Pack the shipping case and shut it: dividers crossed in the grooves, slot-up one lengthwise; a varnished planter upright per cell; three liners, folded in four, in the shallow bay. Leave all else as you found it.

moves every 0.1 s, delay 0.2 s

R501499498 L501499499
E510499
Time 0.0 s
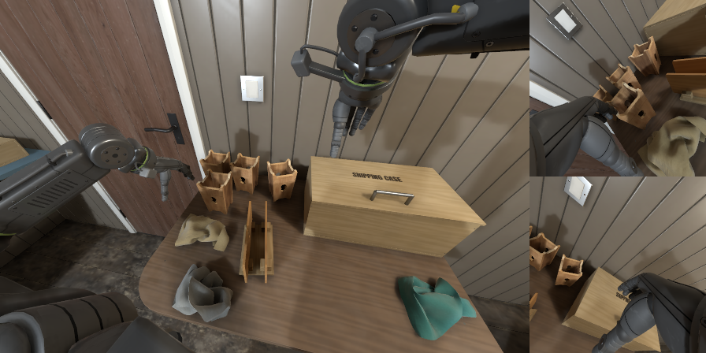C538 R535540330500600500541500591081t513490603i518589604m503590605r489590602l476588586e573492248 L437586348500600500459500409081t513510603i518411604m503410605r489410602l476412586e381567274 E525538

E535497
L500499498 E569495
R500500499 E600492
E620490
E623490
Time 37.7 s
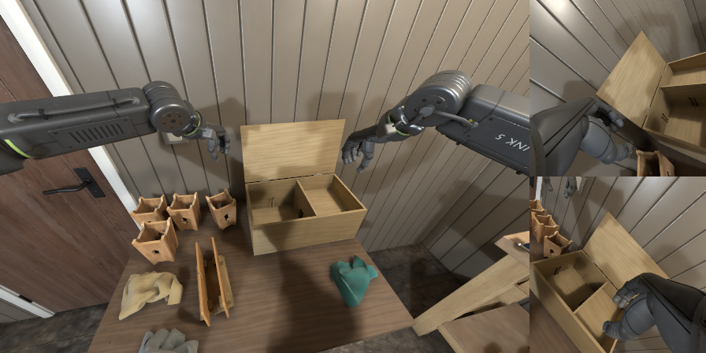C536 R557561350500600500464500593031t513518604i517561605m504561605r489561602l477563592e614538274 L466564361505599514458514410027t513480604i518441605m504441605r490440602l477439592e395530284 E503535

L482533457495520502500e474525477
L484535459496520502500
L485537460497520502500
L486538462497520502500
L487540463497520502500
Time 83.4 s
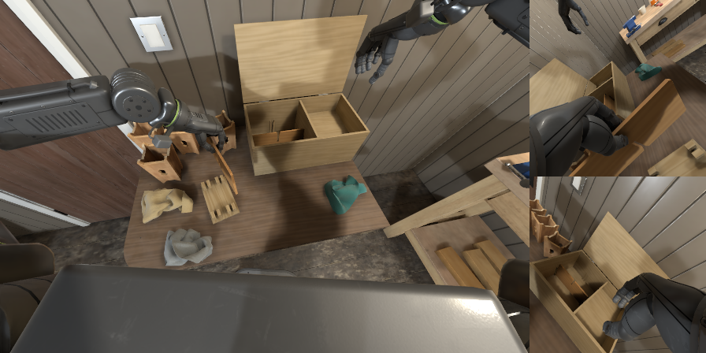C558 R558554354500600500465500594031t513518604i517561605m504561605r489561602l477563592e614531278 L468587331500600500412500452001t513468604i519454605m505455605r492464547l482465543e384541282 E503557

L501490500
hold
hold
L500499499
hold
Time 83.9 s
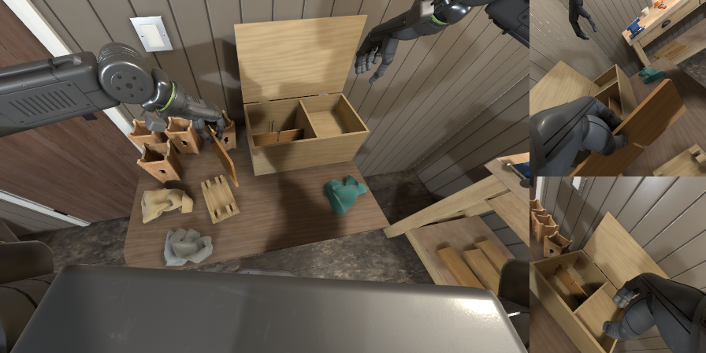C558 R558554354500600500465500594031t513518604i517561605m504561605r489561602l477563592e614531278 L468583332500600499412500452001t513468604i519454605m505455605r492464547l482465543e384540282 E503557

hold
B503499500
B513494500
B527489500
B537484500
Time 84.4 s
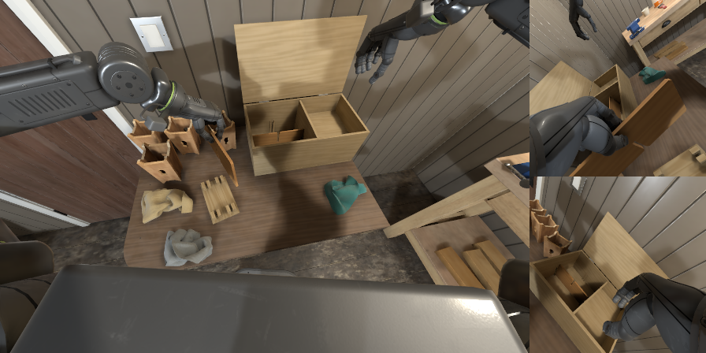C557 R558553354500600501465499594031t513518604i517561605m504561605r489561602l477563592e615531280 L469582332500600500412500452001t513468604i519454605m505455605r492464547l482465543e385540284 E503557

B542482500
B540483500
B532487500
L498497493501500500500 B518492500
hold
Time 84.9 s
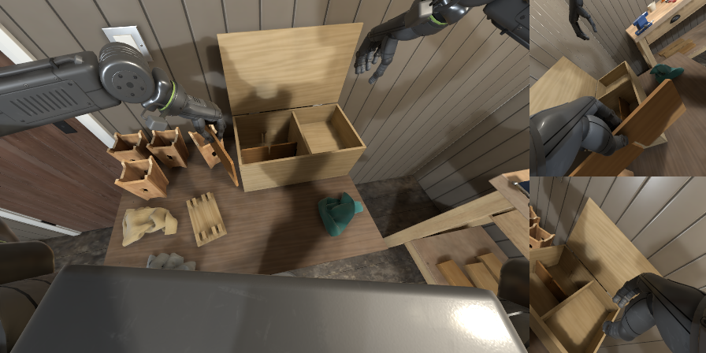C558 R557555353500600500465500594031t513518604i517561605m504561605r489561602l477563592e613531274 L468583331500600499412499452001t513468604i519454605m505455605r492464547l482465543e382540279 E503557

hold
hold
hold
hold
hold
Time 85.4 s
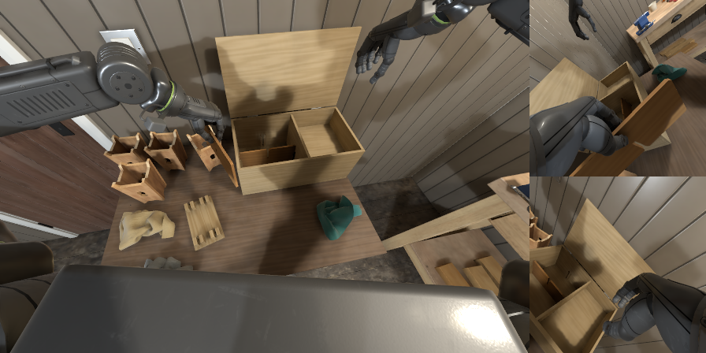C557 R558554354500600500465500594031t513518604i517561605m504561605r489561602l477563592e615531278 L469583332500600500412500452001t513468604i519454605m505455605r492464547l482465543e385540283 E503557

hold
hold
hold
hold
hold
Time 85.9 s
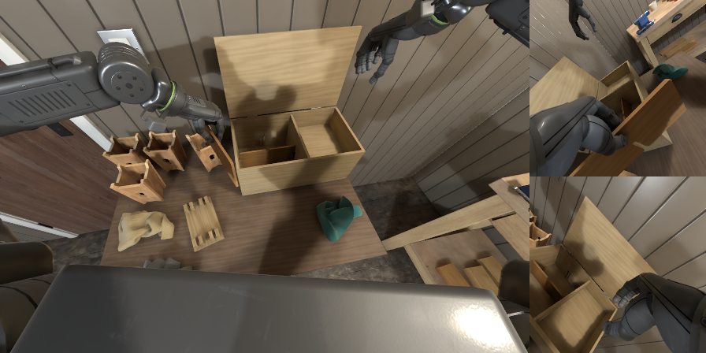C557 R558554354500600500465500594031t513518604i517561605m504561605r489561602l477563592e615531278 L468583332500600500412500452001t513468604i519454605m505455605r492464547l482465543e384540283 E503557

L504499502
L507499505t501484494m500507497
L513499510501500500500
L519499515
L525499521501501500500
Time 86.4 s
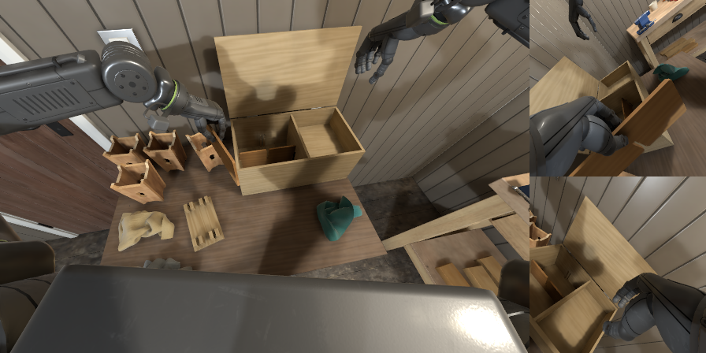C558 R558554354500600500465500594031t513518604i517561605m504561605r489561602l477563592e614531278 L470583334500600500412500452001t512468604i519455605m505455605r492464547l482465543e386540285 E503557

L531499525501501500500
L535499529502501500500
L537499531
L538499531e538494531
L538499531502500500500
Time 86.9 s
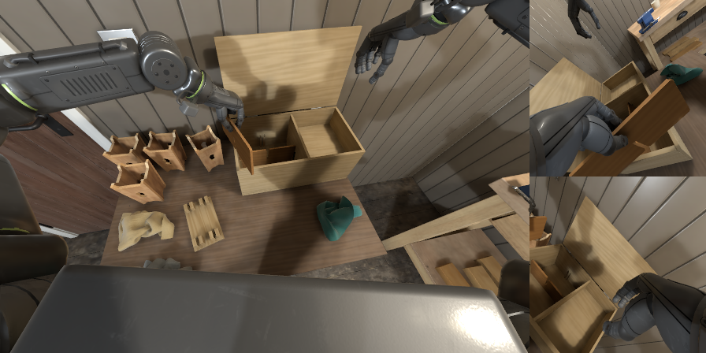C558 R558554354500600500465500594031t513518604i517561605m504561605r489561602l477563592e614531278 L483583344499600501412500453001t512468604i519455605m505455605r492464547l482465543e397538297 E503557

L535500528
L531501525502501500500
L525503520502501499500
L519505516
L515509512
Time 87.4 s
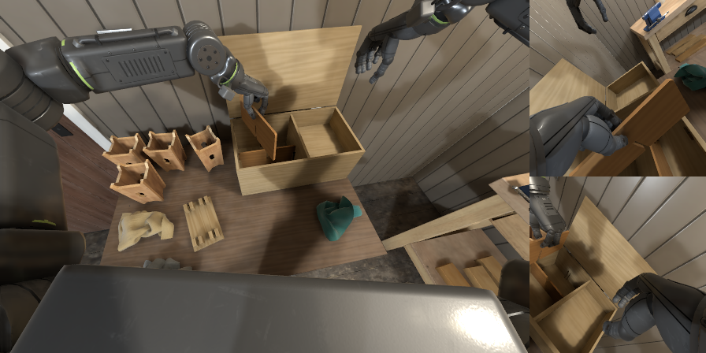C558 R558554354500600500465500594031t513518604i517561605m504561605r489561602l477563592e614531278 L497583357499600502411501454001t512468604i519455605m505455605r492464547l482465543e411537307 E503557

L513511510
L511512508
L509511506
hold
L502503501
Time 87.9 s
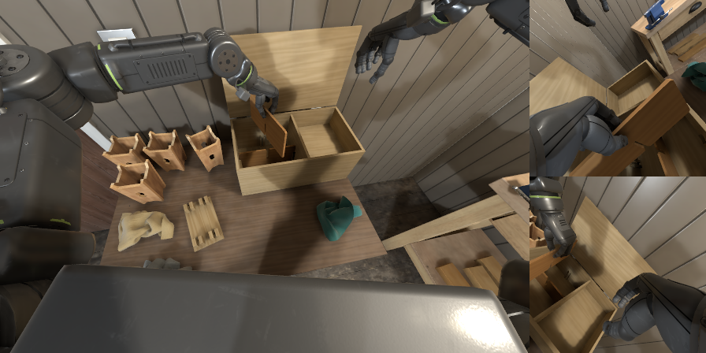C558 R558554354500600500465500594031t513518604i517561605m504561605r489561602l477563592e614531277 L502588361500600503411501454001t512468604i519455605m505455605r492464547l482465543e418540311 E503557

hold
hold
Li499509496m499508495
hold
L499500498501499500500
L499500498502498500500
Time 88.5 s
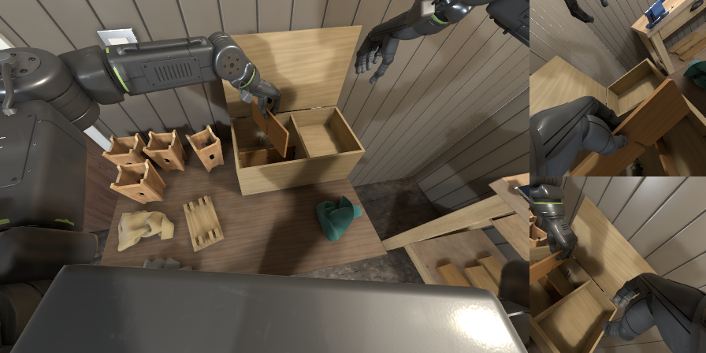C558 R558554354500600500465500594031t513518604i517561605m504561605r489561602l477563592e614531278 L503589362500600503411501454001t512468604i520455605m505455605r492464547l482465543e419540311 E503557

L499501498502497500500
L499503498503496500500
L499506498503496500500
L499510498503497500500e500500500
L499514498e501503501
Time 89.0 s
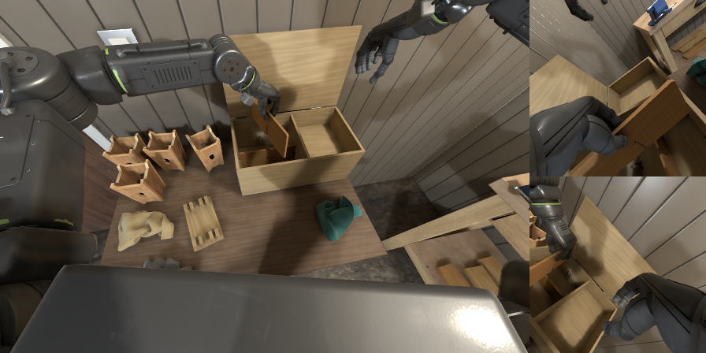C558 R558554354500600500465500594031t513518604i517561605m504561605r489561602l477563592e614531278 L503590361500600506413503451001t512468604i520455605m505455605r492464547l482465543e418540311 E503557

L499517499e502507502
L499519499e502509502
L499519499e502509502
L499517499500502500500t503483493m500508496
L499512499500504500500
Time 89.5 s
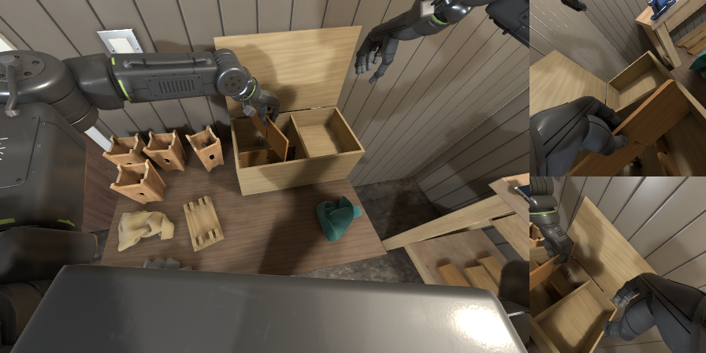C558 R558554354500600500465500594031t513518604i517561605m504561605r489561602l477563592e614531278 L503596361499600508414503449001t512468604i520455605m505455605r492464547l482465543e418542311 E503557

L499509498500506500500
L500508498500509500500
L500507498500511499500
L499506499500512500500
L499505499500512500500
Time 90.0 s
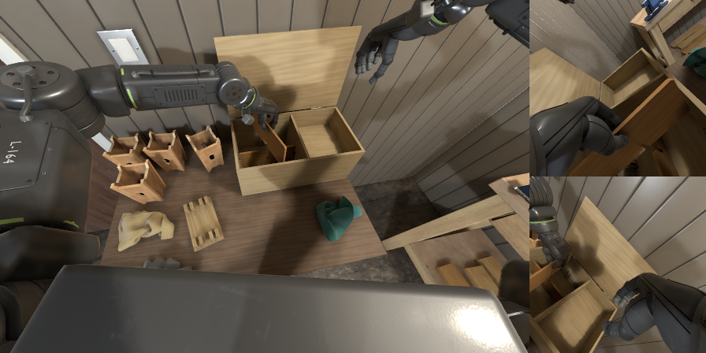C558 R558554354500600500465500594031t513518604i517561605m504561605r489561602l477563592e614531278 L503602361500600508410503458001t513468604i520455605m506455605r492464547l482465543e418546311 E503557

L499503498500512500500
L500502498500511499500
L499501498500510499500
L499500499500508500500
hold
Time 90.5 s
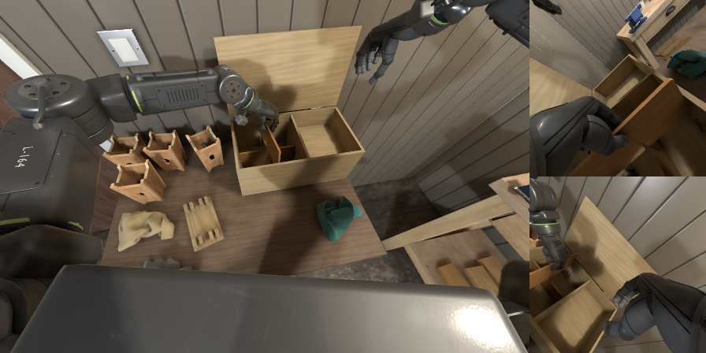C558 R558554353500600500465500594031t513518604i517561605m504561605r489561602l477563592e614531277 L503604361502600507404504472001t513468604i520455605m506455605r492464547l482465543e418550312 E503557

L500499499501503500500
hold
L499499498500501500500
hold
hold
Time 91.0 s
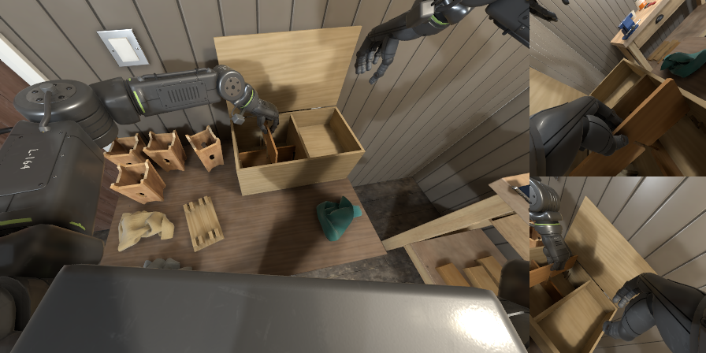C558 R558554353500600500465500594031t513518604i517561605m504561605r489561602l477563592e614531277 L503604361502600508403504478001t513468604i520455605m506455605r492464547l482465543e419551312 E503557

hold
L500500499500501500500
hold
L499500499500502500500
L499500499499502501500
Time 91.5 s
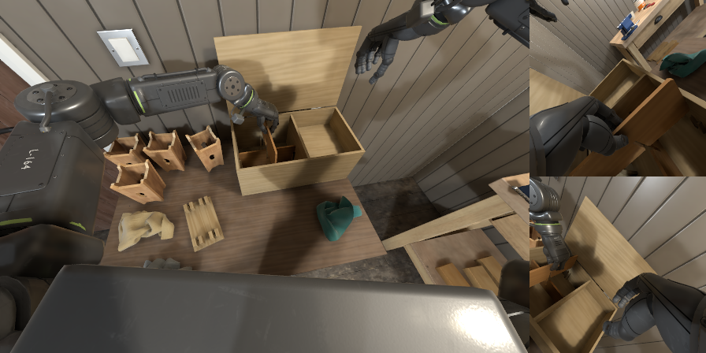C558 R558554353500600500465500594031t513518604i517561605m504561605r489561602l477563592e614531277 L503604361502600507402503479001t513468604i520455605m506455605r492464547l482465543e419552312 E503557

L499501499499503501500
L499503499
L499505499
L499508499
L499510499
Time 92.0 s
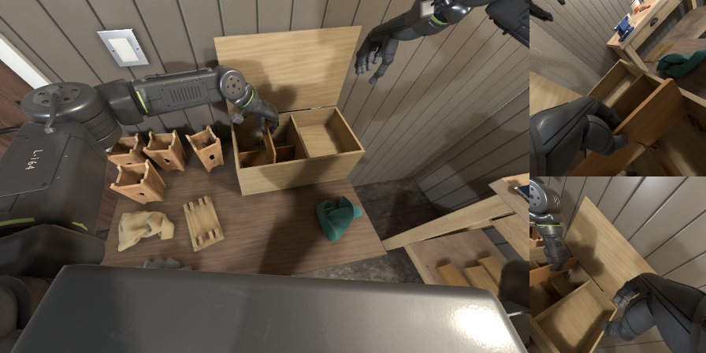C558 R558554353500600500465500594031t513518604i517561605m504561605r489561602l477563592e614531277 L503605361501600506402502482001t513468604i520455605m506455605r492464547l482465543e420553312 E503557

L499511498e504504502
L499510498
L499509499
L500506499
hold
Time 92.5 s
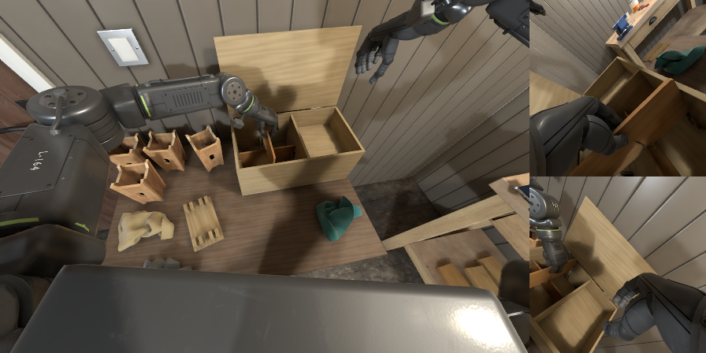C558 R558554353500600500465500594031t513518604i517561605m504561605r489561602l477563592e614531277 L502610361501600506402502482001t513468604i520455605m506455605r492464547l482465543e420554312 E503557

hold
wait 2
L499502499
L499506499
L499510499
L499511498
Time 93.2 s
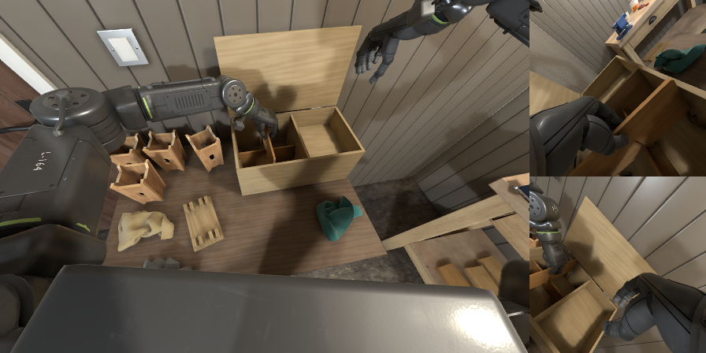C558 R558554353500600500465500594031t513518604i517561605m504561605r489561602l477563592e614531278 L503611361501600506402502482001t513468604i520455605m506455605r492464547l482465543e420555312 E503557

L500512498
L500511498
L500511499
L499511499
L499511499
